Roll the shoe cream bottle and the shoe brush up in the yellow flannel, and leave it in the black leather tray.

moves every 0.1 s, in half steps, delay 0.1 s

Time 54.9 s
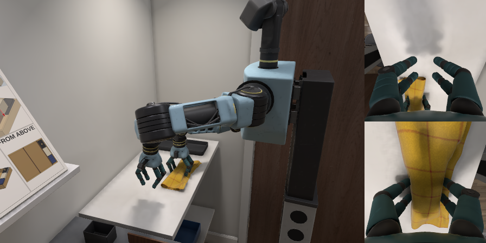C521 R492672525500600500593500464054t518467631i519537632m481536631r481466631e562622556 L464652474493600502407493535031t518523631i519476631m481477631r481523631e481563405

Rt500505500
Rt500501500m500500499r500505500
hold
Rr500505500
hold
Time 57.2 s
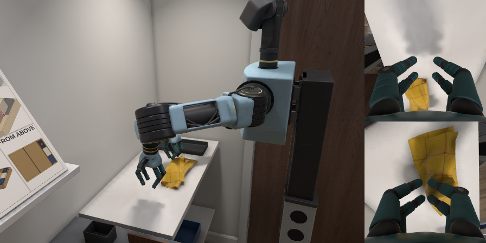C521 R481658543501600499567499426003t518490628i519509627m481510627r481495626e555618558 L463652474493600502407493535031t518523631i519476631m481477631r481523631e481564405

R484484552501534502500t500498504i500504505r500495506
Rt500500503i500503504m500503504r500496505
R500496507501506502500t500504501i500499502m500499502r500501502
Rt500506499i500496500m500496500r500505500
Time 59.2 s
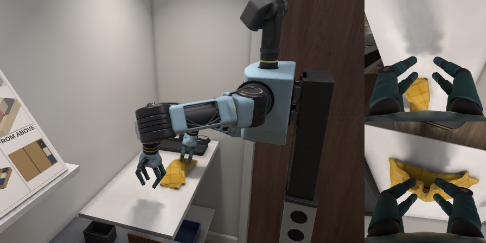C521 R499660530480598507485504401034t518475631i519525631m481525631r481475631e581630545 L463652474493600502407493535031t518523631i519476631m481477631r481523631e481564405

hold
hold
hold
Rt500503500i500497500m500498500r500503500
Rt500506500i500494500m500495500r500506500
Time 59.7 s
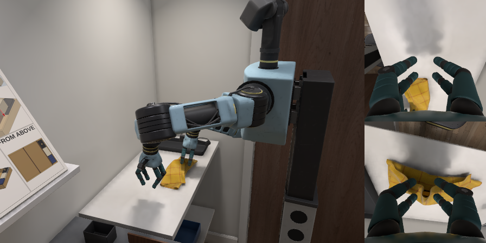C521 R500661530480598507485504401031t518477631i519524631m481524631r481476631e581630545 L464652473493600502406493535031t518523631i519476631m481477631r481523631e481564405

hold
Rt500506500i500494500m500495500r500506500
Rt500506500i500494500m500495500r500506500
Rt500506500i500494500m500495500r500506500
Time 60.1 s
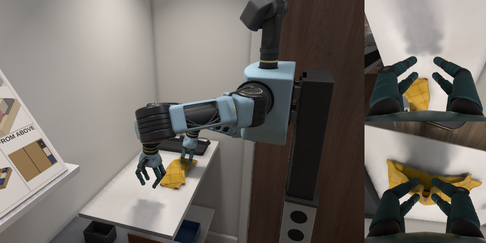C521 R500661530480598507485504401018t518483631i519518631m481519631r481482631e581630545 L464652473493600502407493535031t518523631i519476631m481477631r481523631e481564405

Rt500506500i500494500m500495500r500506500
Rt500506500i500494500m500495500r500506500
Rt500506500i500494500m500495500r500506500
Rt500506500i500494500m500495500r500506500
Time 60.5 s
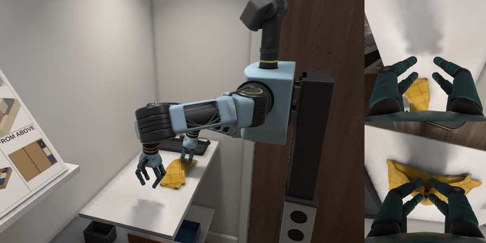C521 R500661530480598507485504401004t518491631i519511631m481513631r481489631e581630545 L464652473493600502407493535031t518523631i519476631m481477631r481523631e481564405

Rt500506500i500494500m500495500r500506500
Rt500506500i500494500m500495500r500506500
Rt500506500i500494500m500495500r500506500
Rt500505499i500492499m500494500r500507499
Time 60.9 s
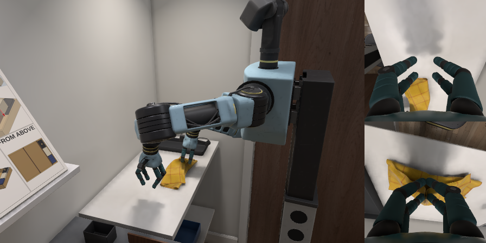C521 R500661530480598507485504401000t518496633i519508633m481511632r481493633e581630545 L464652473493600502407493535031t518523631i519476631m481477631r481523631e481564405

Rm500493499
Rt500506498i500492497m500494498r500507497
Rt500510495i500485493m500487494r500514493
Rt500516492i500477488m500479489r500523488
Rt500520488i500471482m500472484r500529482
Ri500471482
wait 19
R513502490499502498500
R524506482499506498500
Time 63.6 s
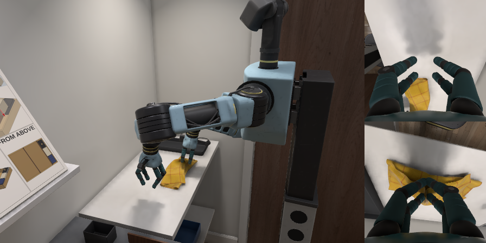C521 R500661530480598507485504401000t518497632i519507633m481510633r481494633e581630545 L464652474493600502407493535031t518523631i519476631m481477631r481523631e481564405

R532508476498508501500
R535510474498508501500
R535512474498508501500
R534514475498508501500
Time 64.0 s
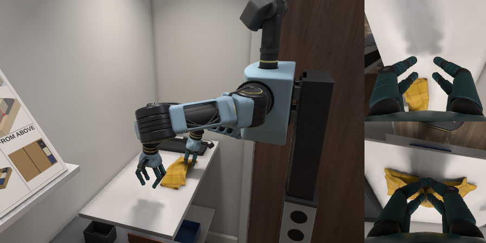C521 R505663525480598507480503402000t518497632i519507633m481510633r481494633e586631543 L464652473493600502406493535031t518523631i519476631m481477631r481523631e481564405

R529514478498508501500
R527518482497506500500
R525520484497506500500
R524522485497506500500
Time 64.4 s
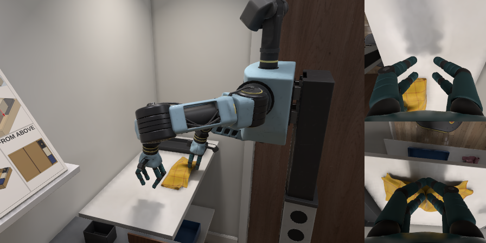C521 R509665522480598507477502403000t518497632i519507633m481510633r481494633e590631542 L464652473493600502406493535031t518523631i519476631m481477631r481523631e481564405

R522520486500506500500
R522520486500506500500
hold
R511508494
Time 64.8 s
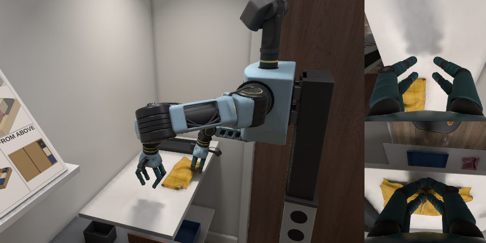C521 R512669520481598507474502404000t518497632i519507633m481510633r481494633e593631541 L464652473493600502407493535031t518523631i519476631m481477631r481523631e481564405

hold
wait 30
Rt500515491i500475485m500476486r500524485
Rt500502496i500490492m500490493r500509493
Rt500488499i500507497m500505498r500492498
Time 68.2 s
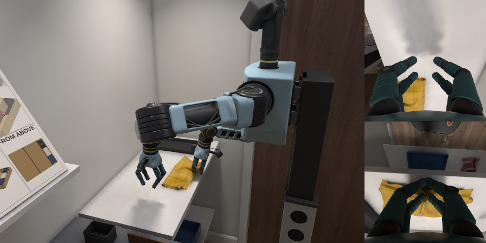C521 R513669520481598507473502404000t518495631i519507632m481510631r481493632e594631541 L464652473493600502407493535031t518523631i519476631m481477631r481523631e481564405

Rt500485499i500512498m500509499r500487498
Ri500512500m500511500r500486499
Rm500508500r500491500
Rm500503500r500497500
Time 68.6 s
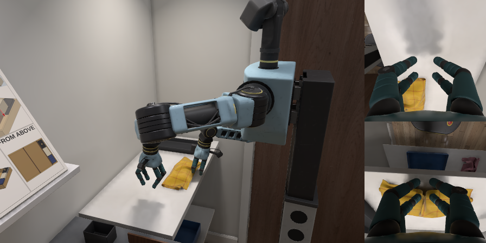C521 R513669520481598507473502404020t518482631i519518631m481519631r481481631e594631541 L464652473493600502406493535031t518523631i519476631m481477631r481523631e481564405

Rt500498500i500503500m500502500r500498500
R498486501t500486500i500514500m500513500r500487500
R495466504t500475500i500525500m500525500r500475500
R491452504500498500500t500470500i500530500m500530500r500470500
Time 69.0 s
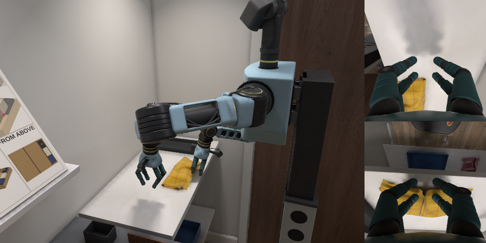C521 R512667520481598507473502404044t518469631i519529631m481530631r481470631e593631541 L464652473493600502407493535031t518523631i519476631m481477631r481523631e481564405

R485448506500494500500
R479458508503474498500e460498507
R473468510505446494500e452496526
R467480512508420491500e443492543
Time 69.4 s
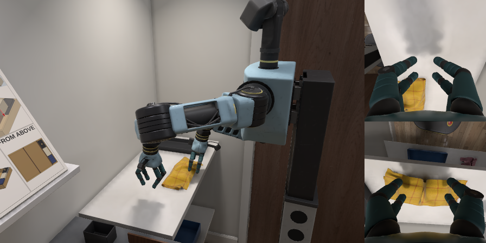C521 R509660521481598506485503401086t518448631i519551631m481551631r481449631e588631542 L464652473493600502407493535031t518523631i519476631m481477631r481523631e481564405

R462490513512406489500e435486554
R459496516512402489500i500501500e432482556
R459496516512402489500e434478555
R459496516512402489500e434474552
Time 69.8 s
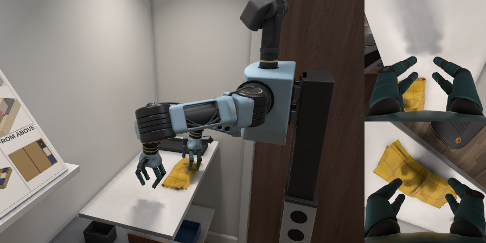C521 R502659523485599504538509408088t518448631i519552631m481552631r481448631e577629551 L464652474493600502407493535031t518523631i519476631m481477631r481523631e481564405

R458496514510402490500e435470547
R459498516510400490500e437466543
R459498516510402490500e436464538
R467498512508420491500e449470529
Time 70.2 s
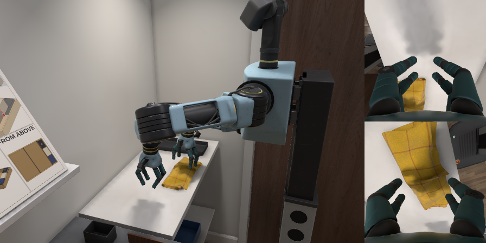C521 R495659525490599503582510443088t518448631i519552631m481552631r481448631e567624558 L464652474493600502407493535031t518523631i519476631m481477631r481523631e481563405

hold
R492496503502478499500
R500498503
R501498502500498500500
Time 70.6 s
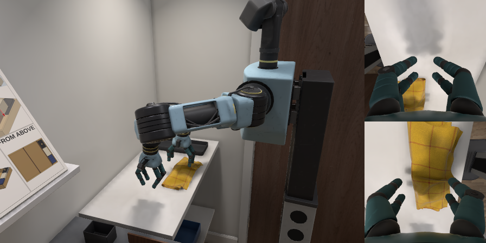C521 R493658526492600503592509462088t518448631i519552631m481552631r481448631e563621560 L464652473493600502407493535031t518523631i519476631m481477631r481523631e481564405

hold
hold
R504522499497500492500
R506542498494502485500
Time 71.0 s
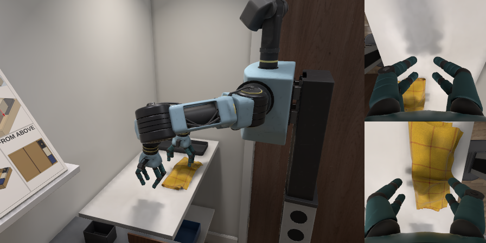C521 R493659526493600503592508462088t518448631i519552631m481552631r481448631e563621560 L464652474493600502406493535031t518523631i519476631m481477631r481523631e481564405

R507556500494502485500
R504556499
R504554499
R503548500t500507500i500495500m500494500r500507500
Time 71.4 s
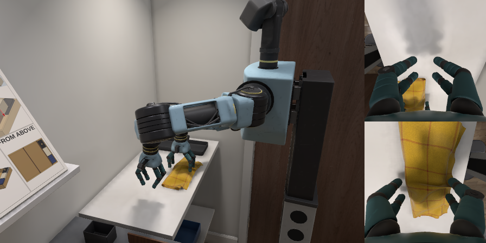C521 R493668526500600500592500461088t518448631i519552631m481552631r481448631e562622558 L464652474493600502407493535031t518523631i519476631m481477631r481523631e481564405

R503534500500500500500t500513500i500489500m500488500r500513500
Rt500513500i500488500m500488500r500513500
R503506500t500512500i500489500m500488500r500512500
Rt500512500i500489500m500488500r500512500
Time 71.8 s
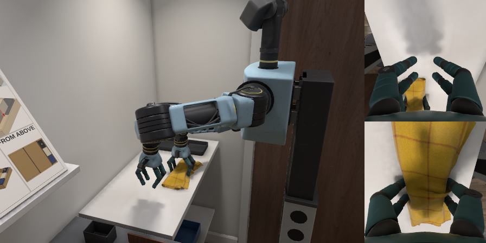C521 R493673526500600500592500461060t518463631i519540631m481539631r481462631e563622558 L464652473493600502406493535031t518523631i519476631m481477631r481523631e481564405

Rt500512500i500488500m500488500r500512500
Rt500507500i500488500m500488500r500511500
Rt501500500i500500499m500499500r500505500
Rt500504499i500495499m500495499r500505499
Rt500510498i500486497m500486497r500514497
Rt500515497i500477496m500477495r500522495
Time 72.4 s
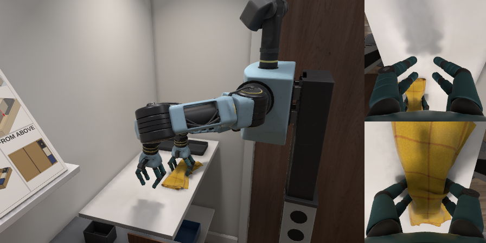C521 R493673526500600500592500461054t518467631i519538631m481537631r481467631e563622558 L464652473493600502406493535031t518523631i519476631m481477631r481523631e481564405

Rt500516496i500476495m500476495r500524494
Ri500476495m500476495
Ri500476495
Rt500515497i500476495m500475495r500523494
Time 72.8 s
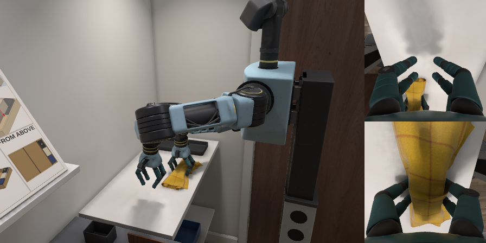C521 R493673526500600500592500461051t518469630i519536631m481536631r481468631e563622558 L464652474493600502407493535031t518523631i519476631m481477631r481523631e481564405

hold
hold
Ri500476495
hold
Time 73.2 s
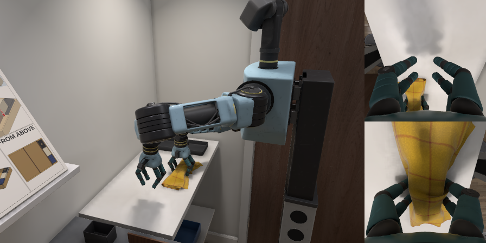C521 R493673526500600500592500461052t518469631i519537631m481536631r481468631e563622558 L464652474493600502407493535031t518523631i519476631m481477631r481523631e481564405

R503494500
R503484500
R503474500
R501466502
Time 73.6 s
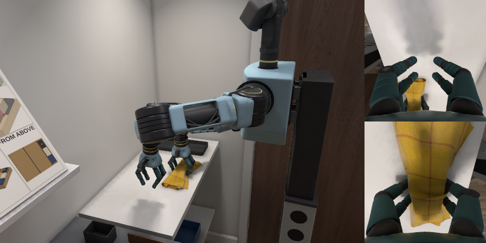C521 R493671526500600500592500461052t518468631i519537631m481536631r481468631e563622558 L464652474493600502407493535031t518523631i519476631m481477631r481523631e481564405

R501460502
R503456500
R503462500
R503474500
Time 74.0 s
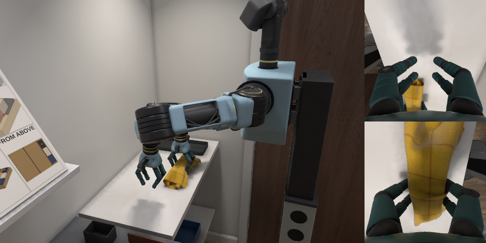C521 R493664526500600500592500461052t518468631i519537631m481536631r481468631e562621559 L464652474493600502406493535031t518523631i519476631m481477631r481523631e481564405

hold
hold
hold
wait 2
R487490522500516500500
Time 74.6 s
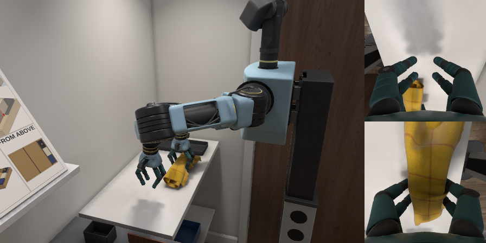C521 R493663526500600500592500461052t518468631i519537631m481536631r481468631e561621559 L464652474493600502407493535031t518523631i519476631m481477631r481523631e481564405

R473482543500532500500
R460474560500546500500e480490497
R458472567500552500500
R458472567500554500500
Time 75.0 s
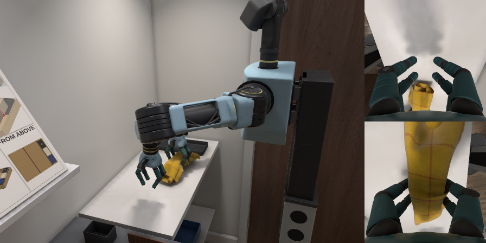C521 R487660535500600500580499440052t518469631i519537631m481536631r481468631e559620559 L463652474493600502406493535031t518523631i519476631m481477631r481523631e481564405

R459472569501554502500
R462472569501554502500
R468476574501552502500
R480480580500552500500
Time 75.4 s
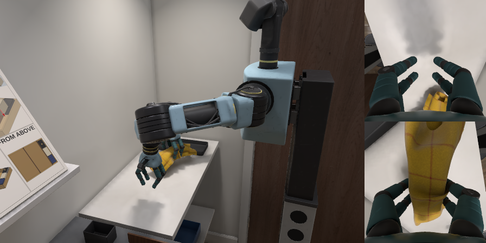C521 R481656545500600500561500421052t518469631i519537631m481536631r481468631e555617560 L464652474493600502407493535031t518523631i519476631m481477631r481523631e481564405

R492486586500554500500
R504492592501554502500
R513496598501554502500
R519498601503552500500
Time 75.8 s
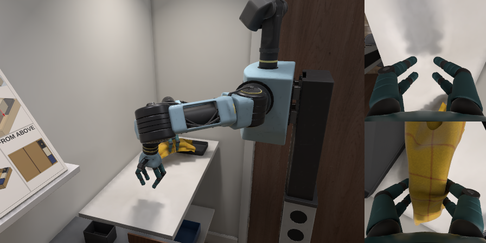C521 R480655559500600499535500406052t518469631i519537631m481536631r481468631e556616564 L464652474493600502407493535031t518523631i519476631m481477631r481523631e481564405

R521498602502552499500
R521498602502554499500
R521500602500554500500
R521500602501554502500
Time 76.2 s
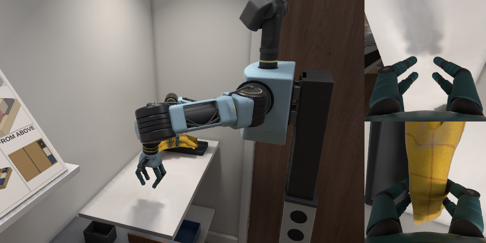C521 R483655576500600500506500400053t518469631i519538631m481536631r481467631e558615568 L464652474493600502407493535031t518523631i519476631m481477631r481523631e481564405

R521500602501552502500
R521498602501552502500e502488519
R521498594500550500500
R516498568502538499500
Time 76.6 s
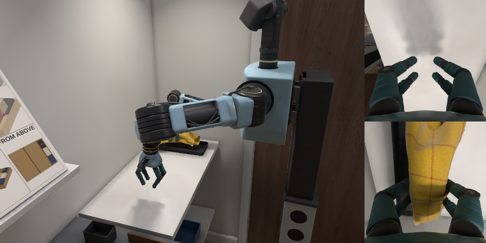C521 R486655592500600499476499403053t518469631i519538631m481536631r481467631e559613572 L464652474493600502407493535031t518523631i519476631m481477631r481523631e481563405

R510498537
hold
hold
hold
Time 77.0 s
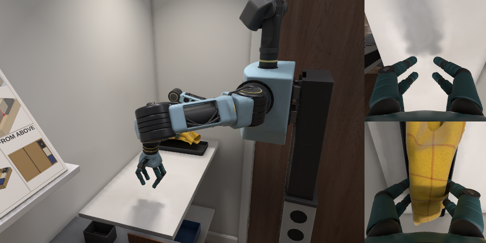C521 R487655597500600500467500405053t518469631i519538631m481535631r481467631e559612573 L464652474493600502407493535031t518523631i519476631m481477631r481523631e481563405

hold
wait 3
R502498496
hold
hold
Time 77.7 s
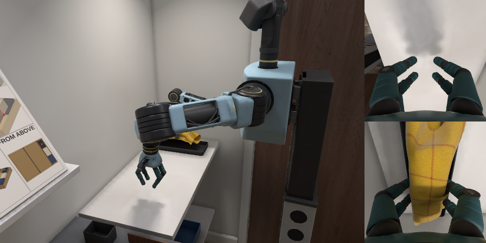C521 R487655597500600500467500405053t518469631i519538631m481535631r481467631e559612573 L464652474493600502407493535031t518523631i519476631m481477631r481523631e481563405

hold
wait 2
R502518499
R500540497
R500554493
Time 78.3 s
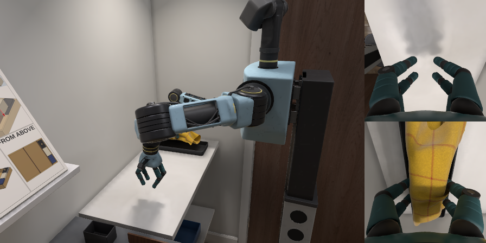C521 R487659597500600500467500405053t518469631i519538631m481535631r481467631e559613572 L464652474493600502407493535031t518523631i519476631m481477631r481523631e481563405

R499554488
R499548486
R498542484
R498538484
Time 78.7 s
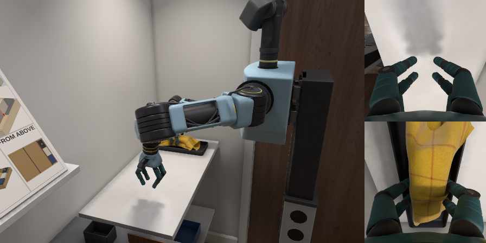C521 R486667595501600500467500405053t518469631i519538631m481535631r481467631e559614571 L464652474493600502407493535031t518523631i519476631m481477631r481523631e481563405

R498534484t500515497m500476494
R500524490t500510498i500481497m500482496r500517496
R501514494t501500500i500492499m500494499r500504499
Rt500493500i500499500m500502500r500496500
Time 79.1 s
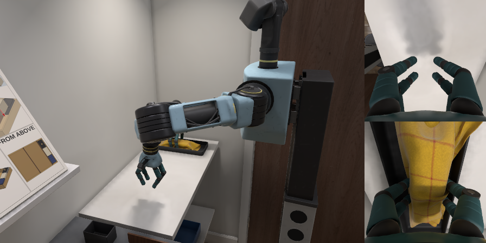C521 R486671593501600500467500405054t519468631i519538631m481536631r481466631e559615569 L464652474493600502407493535031t518523631i519476631m481477631r481523631e481563405

Rt500493500i500501500m500503500r500495500
Rt500493500m500504500r500495500
Rt500497500r500497500
Rt500500501m500501500r500499500
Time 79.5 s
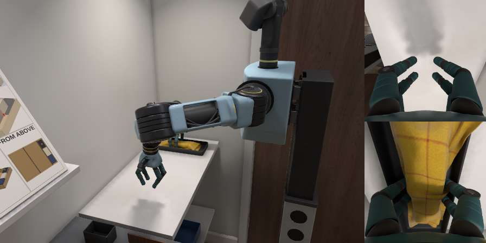C521 R486671593500600500467500405061t519461631i519539631m481539631r481461631e559615569 L464652474493600502407493535031t518523631i519476631m481477631r481523631e481563405

Rt500501500
Rt500501500
Rr500500501
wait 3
R503478500
R502458499
R500442493
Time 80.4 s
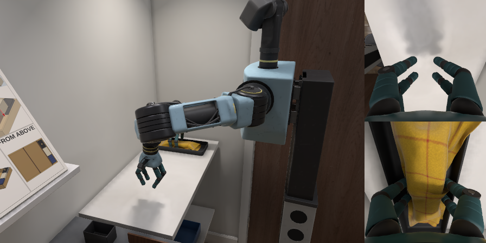C521 R486669593500600500467500405061t519462631i519539631m481539631r481461632e559615570 L464652474493600502407493535031t518523631i519476631m481477631r481523631e481563405

R496438481500500503500t500494500i500506500m500506500r500494499
R487442457500500507500t500490500i500509500m500509500r500490499
R478446431502500513500
R468452404506500518500
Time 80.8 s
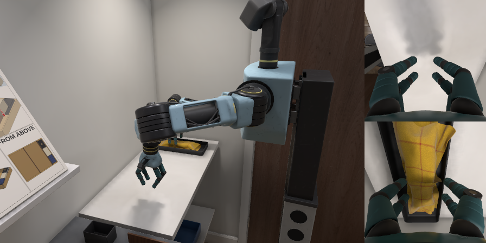C521 R484659588497600501467500405076t519453631i519545631m481546631r481454631e560615569 L464652474493600502406493535031t518523631i519476631m481477631r481523631e481563405

R462456386507500522500r500498500
R458460374508500524500
R459462376507500522500i500501500e489518443
R471472409505500516500
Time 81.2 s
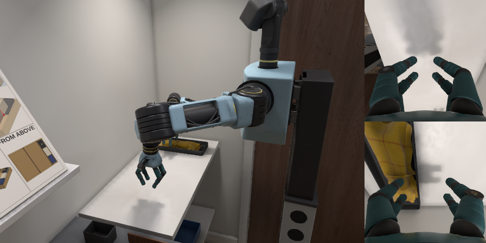C521 R477653569484599506467501406079t519452631i519547631m481547631r481452631e559619561 L464652474493600502406493535031t518523631i519476631m481477631r481523631e481563405

hold
R496492481
hold
hold
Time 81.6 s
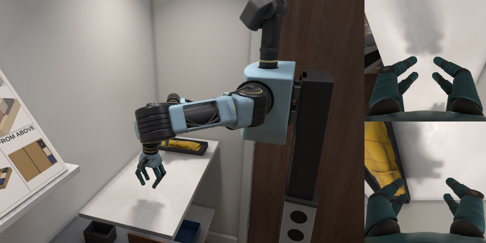C521 R475651562481598507467500406080t519452631i519548631m481547631r481452631e559620558 L464652474493600502407493535031t518523631i519476631m481477631r481523631e481563405

hold
hold
hold
hold
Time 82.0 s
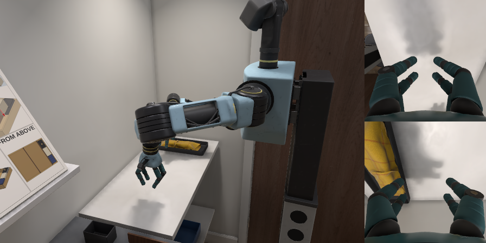C521 R475650562481598507467500406080t519452631i519548631m481547631r481452631e559620558 L464652474493600502407493535031t518523631i519476631m481477631r481523631e481563405

hold
hold
hold
hold
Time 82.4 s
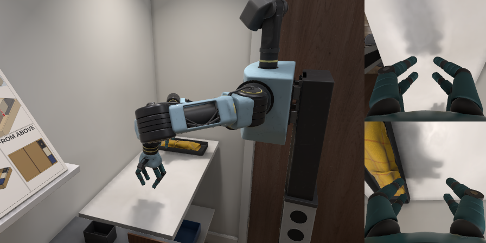C521 R475651562481598507467500406080t519452631i519548631m481547631r481452631e559620558 L464652474493600502406493535031t518523631i519476631m481477631r481523631e481563405

done
